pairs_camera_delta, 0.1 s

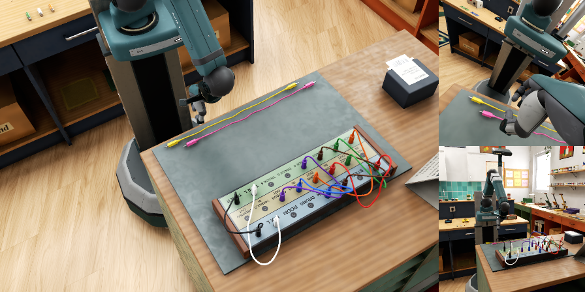R -66 -86 1316, -9 71 70, -27 -69 67, 12, tips 17 28 107, 17 67 107, 6 43 74. Base. Camera 1147, -7 -58 -81

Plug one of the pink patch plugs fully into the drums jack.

position x=-2 y=+26 z=+41 rotation rx=+5.5 ry=-2.8 rz=-2.8 grip=+1 thumb thumb_x=+0 thumb_y=+0 thumb_z=+0 index index_x=+0 index_y=+0 index_z=+0 middle middle_x=+0 middle_y=+0 middle_z=+0 | base forward=+0 left=+0 turn_left=+0.0
